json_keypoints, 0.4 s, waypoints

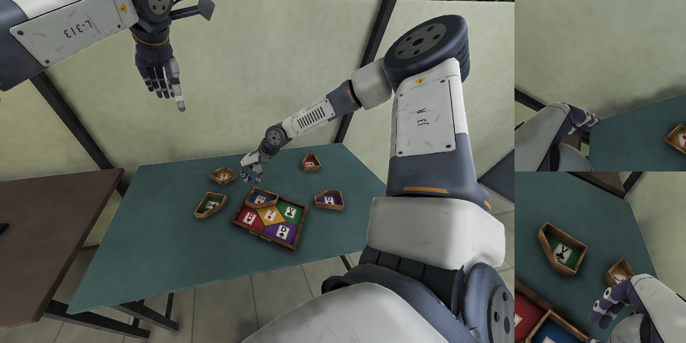R 532 -287 98, -9 -4 -99, 81 58 -10, 16, tips 15 32 124, 24 62 126, 6 62 125, -10 40 65, -21 39 59. L 615 -111 411, 0 0 -100, -100 0 0, 96, tips 15 12 123, 21 -106 124, 4 -106 125, -13 -107 122, -28 -104 102. Base. Camera 121 -45 562, 63 -40 -66, -54 -84 0
{"right": {"points": [543.0, -281.9, 217.5, 517.1, -297.0, 99.9, 546.1, -276.3, 96.3], "thumb": [14.9, 31.6, 124.3], "index": [24.0, 62.4, 125.7], "middle": [6.0, 62.3, 125.5], "ring": [-10.2, 40.5, 65.4], "little": [-21.2, 39.1, 59.3]}, "left": {"points": [614.5, -111.0, 530.6, 556.5, -111.0, 410.6, 672.5, -111.0, 410.6], "thumb": [15.0, 12.0, 123.1], "index": [21.1, -105.7, 124.2], "middle": [4.0, -106.2, 125.3], "ring": [-12.6, -106.9, 121.5], "little": [-28.2, -104.4, 102.2]}, "base": [0.0, 0.0, 0.000]}

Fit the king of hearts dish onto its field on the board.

{"right": {"points": [563.2, -393.9, 277.2, 543.1, -411.8, 158.9, 577.1, -399.3, 156.8], "thumb": [14.8, 31.7, 124.3], "index": [23.7, 63.1, 125.4], "middle": [6.0, 62.4, 125.5], "ring": [-10.2, 40.2, 65.5], "little": [-21.0, 38.7, 59.5]}, "left": {"points": [614.7, -111.0, 530.4, 556.7, -111.1, 410.4, 672.7, -111.1, 410.4]}, "base": [0.0, -0.1, 0.000]}
